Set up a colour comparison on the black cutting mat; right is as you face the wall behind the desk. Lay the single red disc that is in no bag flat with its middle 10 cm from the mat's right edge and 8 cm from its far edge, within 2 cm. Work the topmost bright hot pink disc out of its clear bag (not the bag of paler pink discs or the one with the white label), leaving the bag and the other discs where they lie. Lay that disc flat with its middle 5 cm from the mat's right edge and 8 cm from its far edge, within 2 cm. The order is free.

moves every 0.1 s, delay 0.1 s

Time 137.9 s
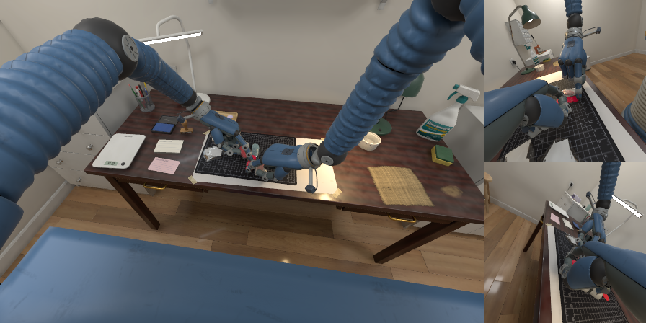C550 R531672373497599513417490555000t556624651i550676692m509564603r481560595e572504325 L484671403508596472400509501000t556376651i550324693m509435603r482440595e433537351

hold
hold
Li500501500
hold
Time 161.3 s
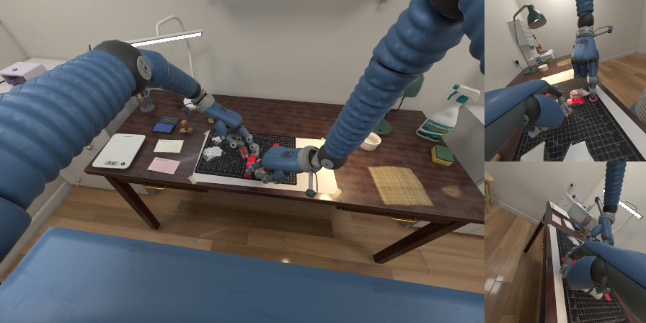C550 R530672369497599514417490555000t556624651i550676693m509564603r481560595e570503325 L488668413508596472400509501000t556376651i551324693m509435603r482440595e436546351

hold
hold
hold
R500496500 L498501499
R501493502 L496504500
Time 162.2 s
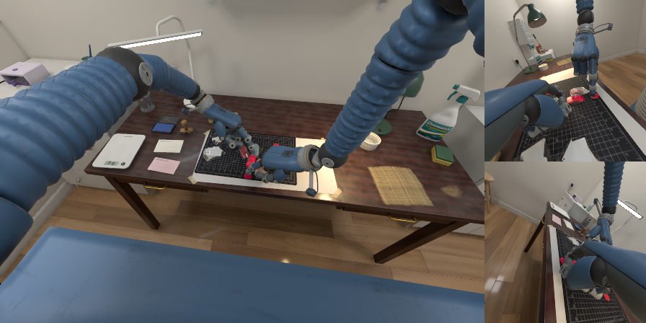C550 R531671372498599513417491555000t556624651i550675694m509564603r481560595e572503324 L486670413508596472400509501000t556376651i551324693m509435603r482440595e436552351

R503500512 L500501497
R502501509 L500500496
R502500507
R502500506
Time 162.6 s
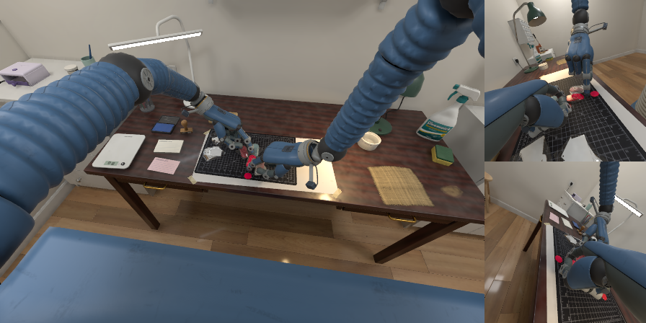C550 R532671376498599513417491555000t556624651i550676694m509564603r481560595e574504325 L486672413508596472400509501000t556376651i551324693m509435603r482440595e436552350

R502499505e502509503
R502499505
R501499504
R501499504
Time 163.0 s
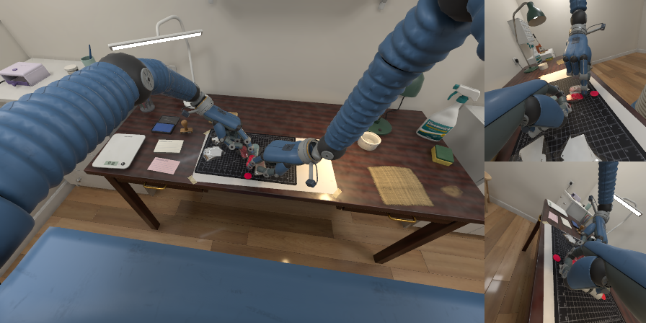C550 R533672378498599513417491555000t556624651i550676694m509564603r481560595e574505325 L486672413508596472400509501000t556376651i551324693m509435603r482440595e436552350

hold
hold
R501498500i500500499
hold
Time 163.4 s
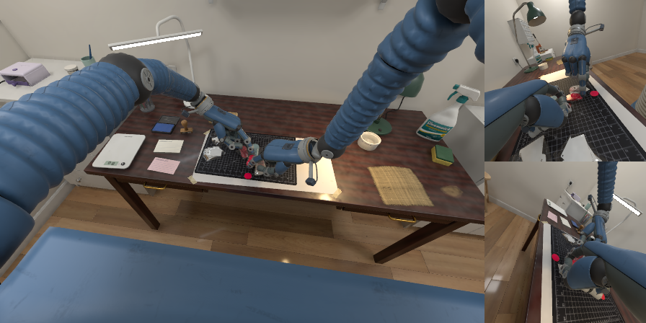C550 R533672379498599513417491555000t556624651i550676694m509564603r481560595e574505325 L486672413508596472400509501000t556376651i551324693m509435603r482440595e436552350

hold
hold
hold
Ri500500501
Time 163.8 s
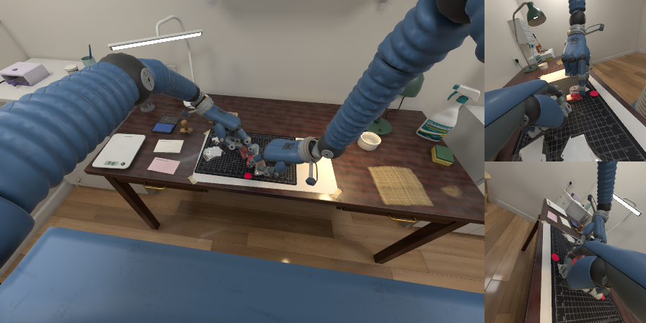C550 R533672379498599513417491555000t556624651i550676693m509564603r481560595e574505325 L486672413508596472400509501000t556376651i551324693m509435603r482440595e436552350

hold
hold
hold
hold
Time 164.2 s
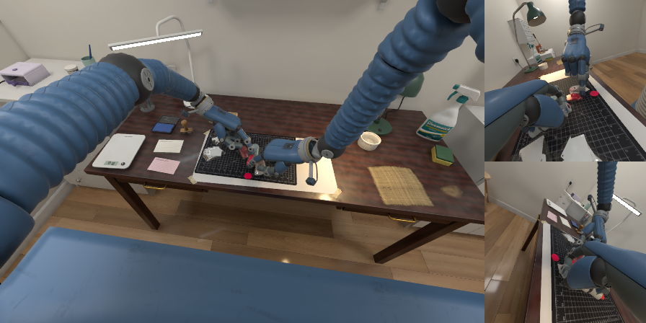C550 R533672379498599513417491555000t556624651i550676694m509564603r481560595e574505325 L486672413508596472400509501000t556376651i551324693m509435603r482440595e436552350

hold
hold
hold
hold
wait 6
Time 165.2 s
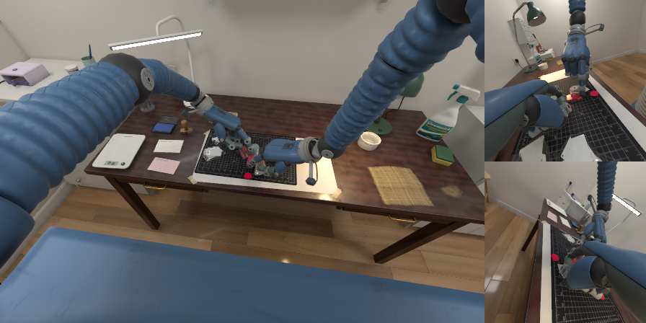C550 R533672379498599513417491555000t556624651i550676694m509564603r481560595e574505325 L486672413508596472400509501000t556376651i551324693m509435603r482440595e436552350

hold
R500499497 L501498497
R499499495 L501499496
R499498494
R499498493 L501500495
R499498493 L501499495i499500501
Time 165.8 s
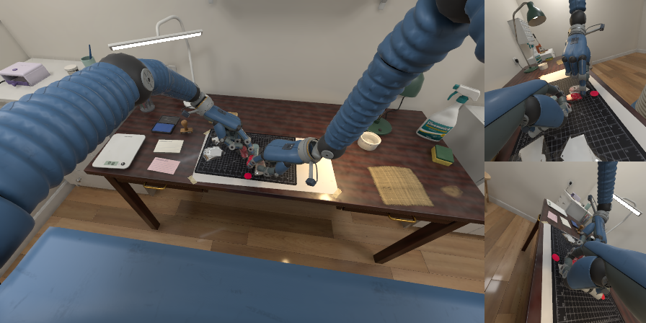C550 R533671378498599513417491555000t556624651i550676694m509564603r481560595e573505325 L486672413508596472400509501000t556376651i551324693m509435603r482440595e436552350

R499498492 L501499495
R499499492 L501499495
R499498492 L501500495
Li500501500
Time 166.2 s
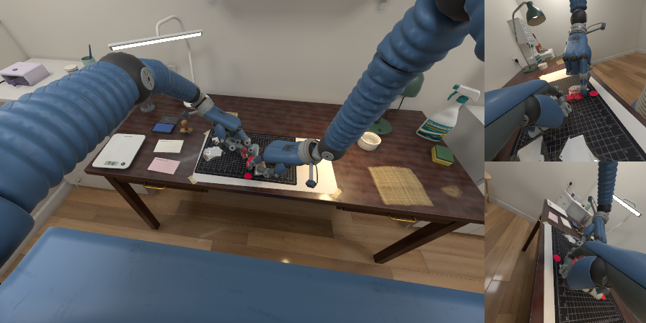C550 R532671377498599513417491555000t556624651i550676694m509564603r481560595e573504325 L487673413508596472400509501000t556376651i550324694m509435603r482440595e436552350

hold
hold
hold
hold
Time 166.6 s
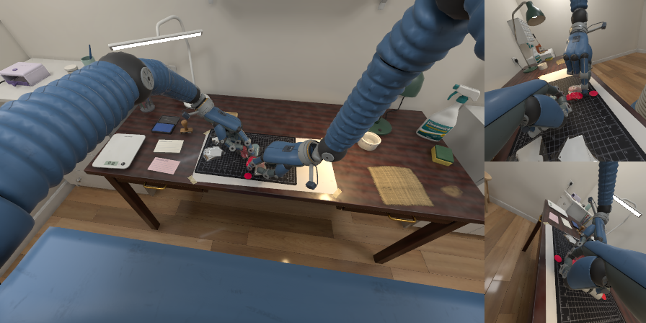C550 R532671376498599513417491555000t556624651i550676694m509564603r481560595e572504325 L487673412509596472400509501000t556376651i550324693m509435603r482440595e436552350

hold
hold
hold
hold
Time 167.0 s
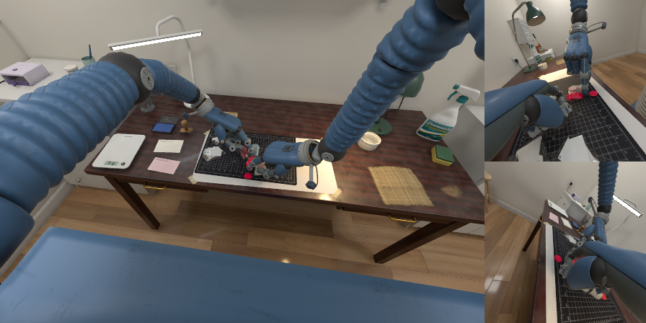C550 R532671376498599513417491555000t556624651i550676694m509564603r481560595e572504325 L487673412509596472400509501000t556376651i550324693m509435603r482440595e436552350

hold
hold
Li501501500
hold
hold
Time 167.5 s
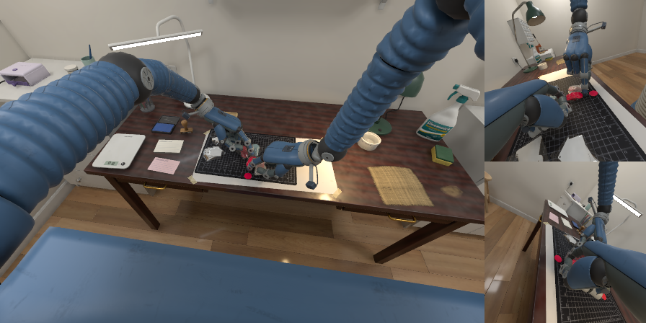C550 R532671376498599513417491555000t556624651i550676694m509564603r481560595e572504325 L487673412508596472400509501000t556376651i551325693m509435603r482440595e436552350

hold
hold
hold
Li499500500
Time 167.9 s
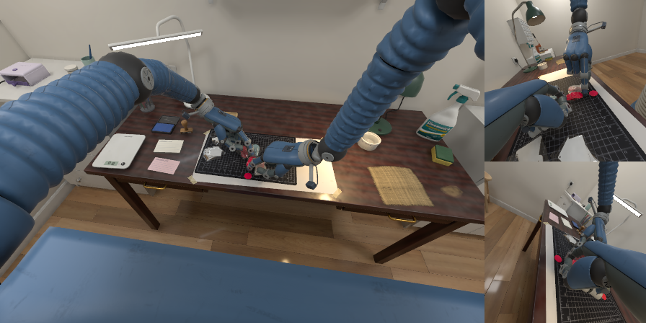C550 R532671376498599513417491555000t556624651i550676694m509564603r481560595e572504325 L487673412508596472400509501000t556376651i551325693m509435603r482440595e436552350

hold
hold
hold
Li500499500
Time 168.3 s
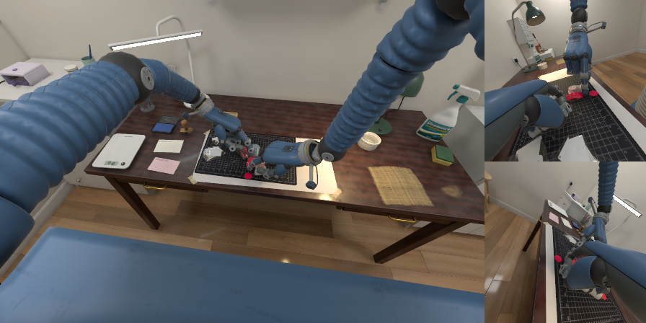C550 R532671376498599513417491555000t556624651i550676694m509564603r481560595e572504325 L487673412508596472400509501000t556376651i550325693m509435603r482440595e436552350

hold
hold
hold
hold
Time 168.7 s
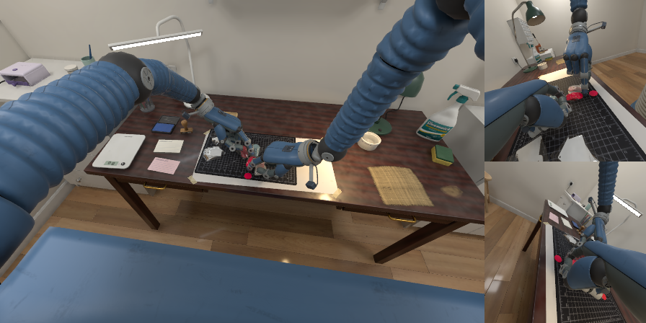C550 R532671376498599513417491555000t556624651i550676694m509564603r481560595e572504325 L487673412508596472400509501000t556376651i550324693m509435603r482440595e436552350

hold
hold
hold
hold
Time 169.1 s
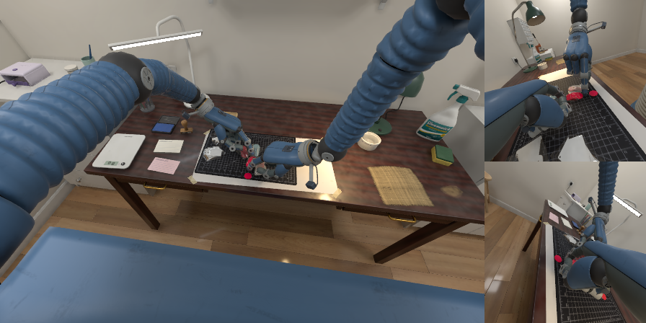C550 R532671376498599513417491555000t556624651i550676694m509564603r481560595e572504325 L487673412508596472400509501000t556376651i550324693m509435603r482440595e436552350

hold
hold
hold
hold
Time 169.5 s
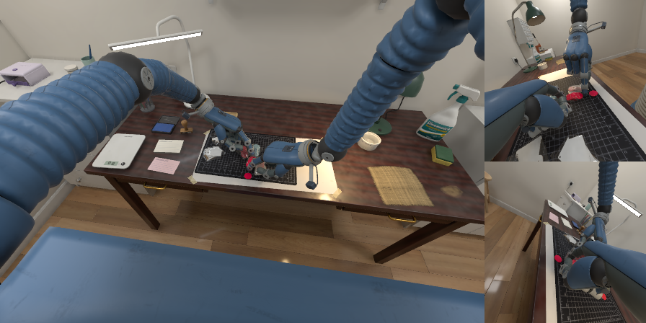C550 R532671376498599513417491555000t556624651i550676694m509564603r481560595e572504325 L487673412508596472400509501000t556376651i550324693m509435603r482440595e436552350

hold
hold
hold
hold
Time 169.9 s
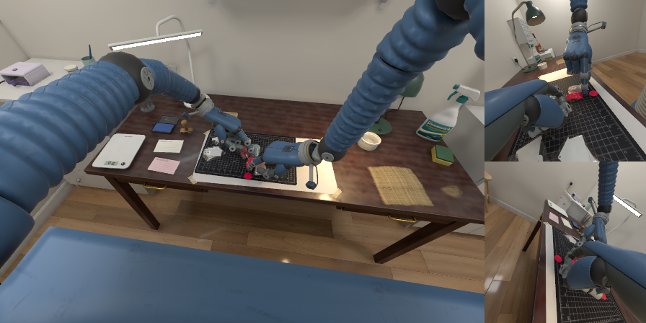C550 R532671376498599513417491555000t556624651i550676694m509564603r481560595e572504325 L487673412508596472400509501000t556376651i550324693m509435603r482440595e436552350

hold
hold
hold
hold
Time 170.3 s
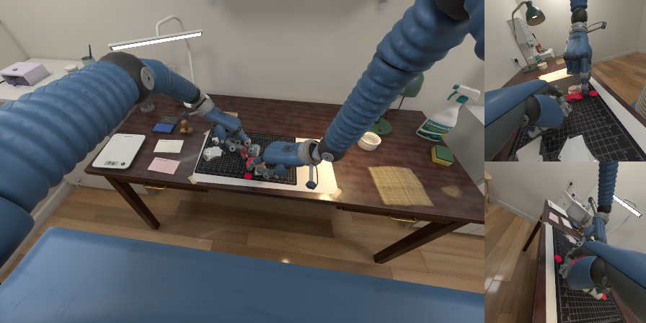C550 R532671376498599513417491555000t556624651i550676694m509564603r481560595e572504325 L487673412508596472400509501000t556376651i550324693m509435603r482440595e436552350

hold
hold
hold
hold
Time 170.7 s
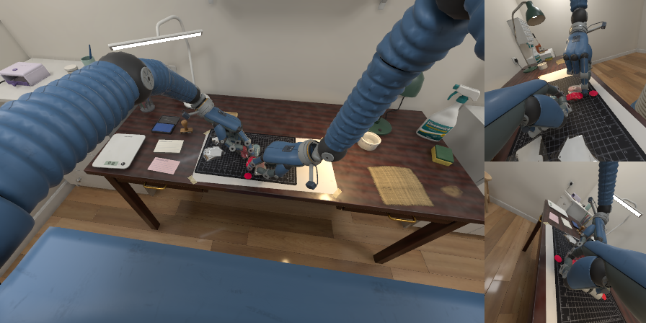C550 R532671376498599513417491555000t556624651i550676694m509564603r481560595e572504325 L487673412508596472400509501000t556376651i550324693m509435603r482440595e436552350

hold
hold
hold
hold
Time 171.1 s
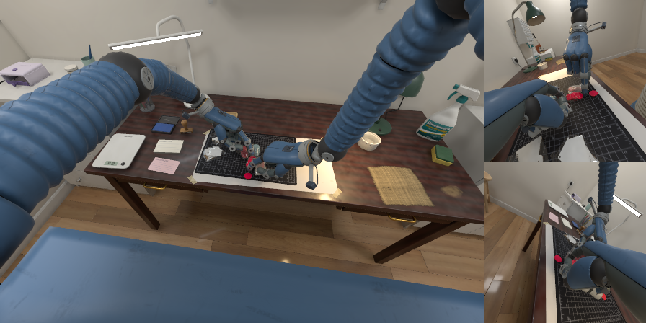C550 R532671376498599513417491555000t556624651i550676694m509564603r481560595e572504325 L487673412508596472400509501000t556376651i550324693m509435603r482440595e436552350

hold
hold
hold
hold
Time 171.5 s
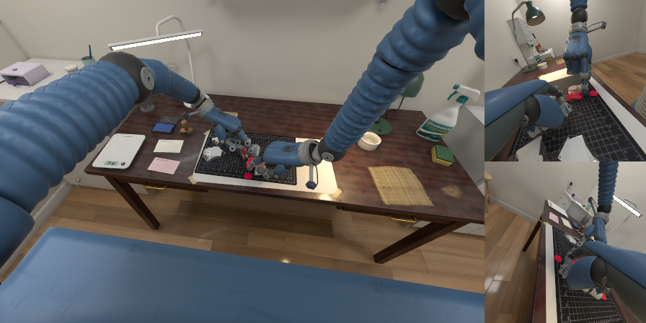C550 R532671376498599513417491555000t556624651i550676694m509564603r481560595e572504325 L487673412508596472400509501000t556376651i550324693m509435603r482440595e436552350

hold
hold
hold
hold
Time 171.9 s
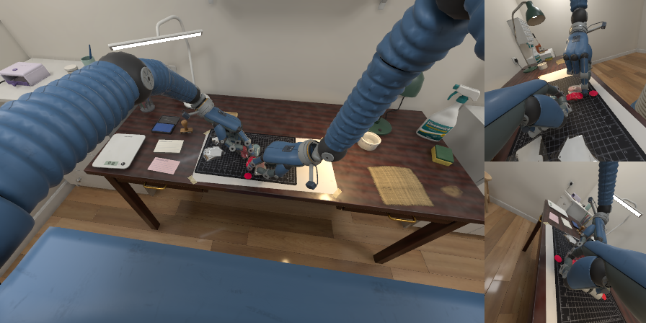C550 R532671376498599513417491555000t556624651i550676694m509564603r481560595e572504325 L487673412508596472400509501000t556376651i550324693m509435603r482440595e436552350

hold
hold
hold
hold
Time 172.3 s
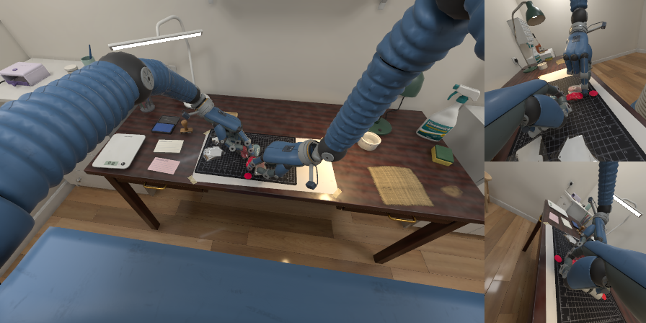C550 R532671376498599513417491555000t556624651i550676694m509564603r481560595e572504325 L487673412508596472400509501000t556376651i550324693m509435603r482440595e436552350

hold
hold
hold
hold
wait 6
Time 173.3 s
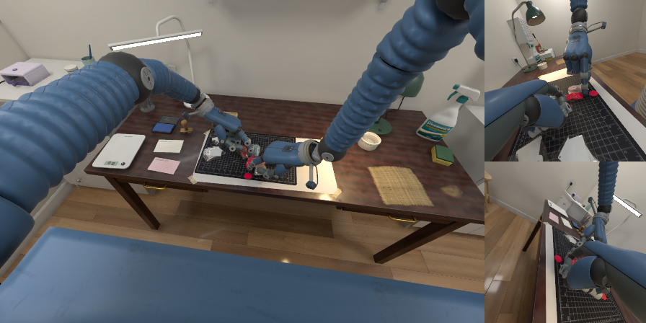C550 R532671376498599513417491555000t556624651i550676694m509564603r481560595e572504325 L487673412508596472400509501000t556376651i550324693m509435603r482440595e436552350

hold
hold
hold
hold
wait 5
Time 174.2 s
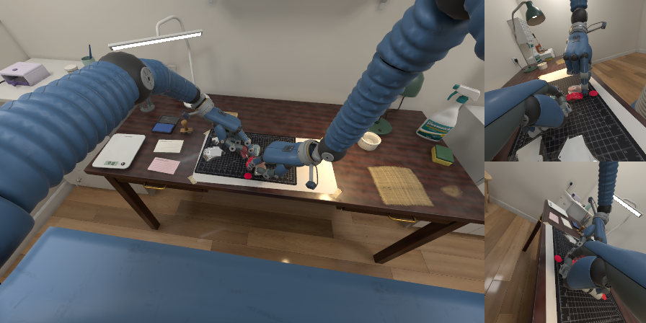C550 R532671376498599513417491555000t556624651i550676694m509564603r481560595e572504325 L487673412508596472400509501000t556376651i550324693m509435603r482440595e436552350

hold
hold
hold
hold
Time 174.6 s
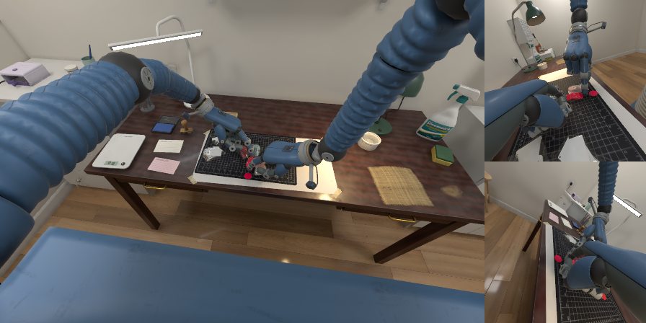C550 R532671376498599513417491555000t556624651i550676694m509564603r481560595e572504325 L487673412508596472400509501000t556376651i550324693m509435603r482440595e436552350

hold
Li500501500
hold
hold
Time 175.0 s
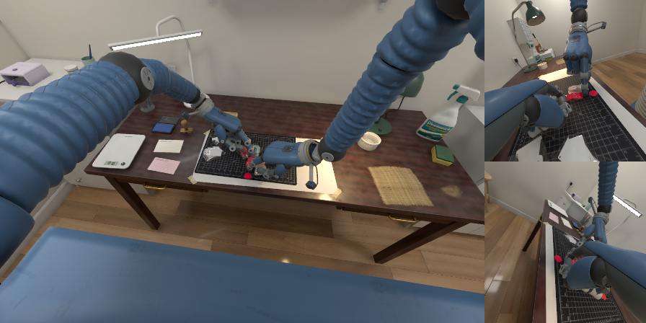C550 R532671376498599513417491555000t556624651i550676694m509564603r481560595e572504325 L487673412508596472400509501000t556376651i550324693m509435603r482440595e436552350

hold
hold
hold
hold
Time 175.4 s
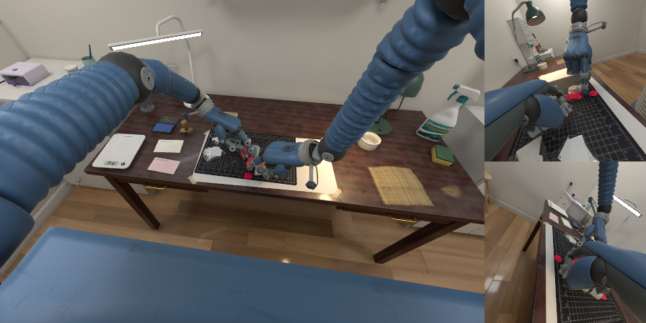C550 R532671376498599513417491555000t556624651i550676694m509564603r481560595e572504325 L487673412508596472400509501000t556376651i550325693m509435603r482440595e436552350

hold
hold
L500496497
L500494497
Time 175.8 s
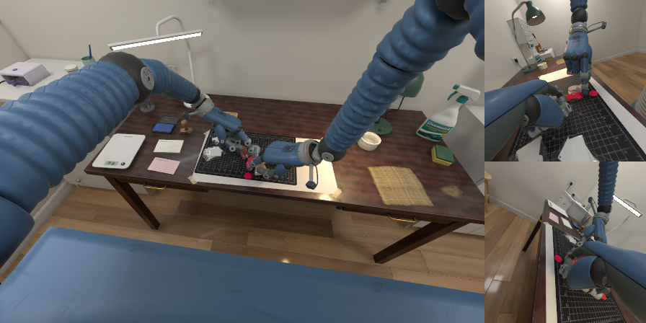C550 R532671376498599513417491555000t556624651i550676694m509564603r481560595e572504325 L487673412508596472400509501000t556376651i550325693m509435603r482440595e436552350

L500493497
L501492497
L501491495
L501490493
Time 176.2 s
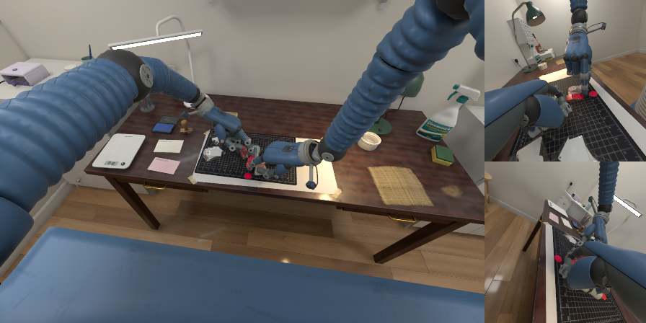C550 R532671376498599513417491555000t556624651i550676694m509564603r481560595e572504325 L487672412508596472400509501000t556376651i550325693m509435603r482440595e436549351

L500491493
hold
hold
hold
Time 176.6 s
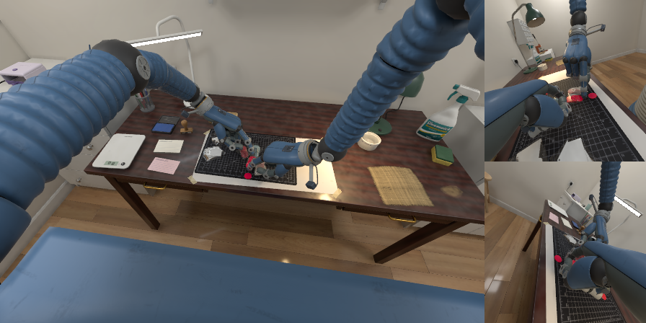C550 R532671376498599513417491555000t556624651i550676694m509564603r481560595e572504325 L486670411508596473400509501000t556376651i550325693m509435603r482440595e436546351

hold
hold
R498498495 L500495493
R497497492 L500492488
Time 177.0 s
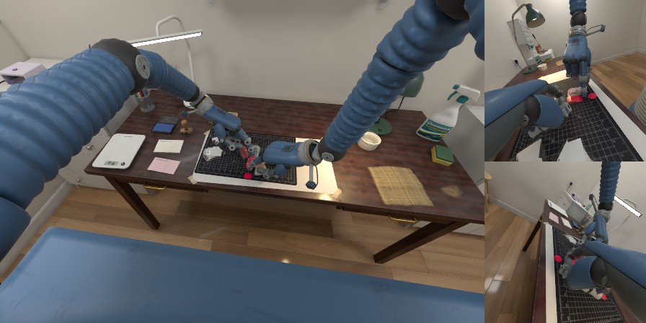C550 R532671376498599513417491555000t556624651i550676694m509564603r481560595e572504325 L486670411508596472400509501000t556376651i550325693m509435603r482440595e436546351

R497497491 L499492485e495490502
L499494483
L499496484
L499498485
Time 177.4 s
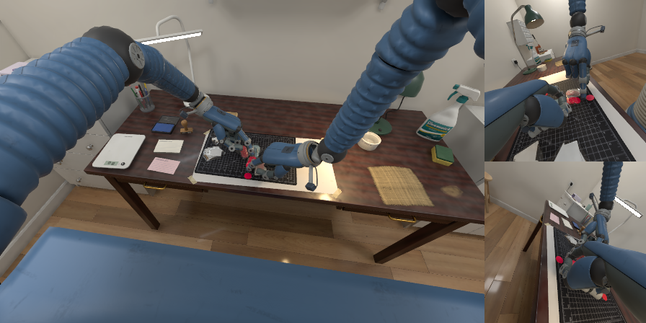C550 R531671374498599513417491555000t556624651i550676694m509564603r481560595e571503324 L486669406508596473400509501000t556376651i550325693m509435603r482440595e434539351

L499499489
L500500492
L500501495
L500501497
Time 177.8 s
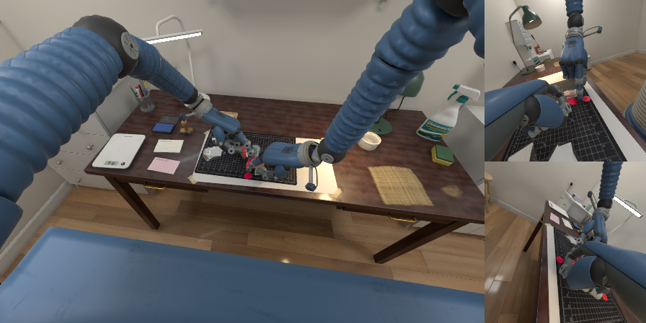C550 R532671374498599513417491555000t556624651i550676694m509564603r481560595e571503324 L486669404508596473400509501000t556376651i550325693m509435603r482440595e433536351

L500502498
L500502498
hold
L501500498
